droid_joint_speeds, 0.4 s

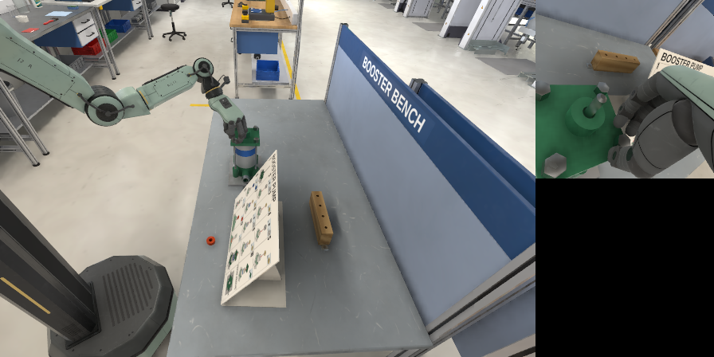R joints -5 29 74 -39 -94 75, 704 -75 216, 1 -5 -100, 25 -97 5, 25, tips 19 34 149, 31 78 150, 8 78 150, -13 48 80. Torso joints 841. Base. Camera 317 -859 808, 42 60 -68, 84 -54 4

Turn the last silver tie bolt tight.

[0.00, -0.03, 0.04, 0.02, 0.04, -0.07, 1.00, 0.009, 0.089, -0.031, -0.004, -0.039, -0.012, -0.002, -0.038, -0.018, 0.000, -0.001, -0.009, 0.000, 0.000, 0.000, 0.000]
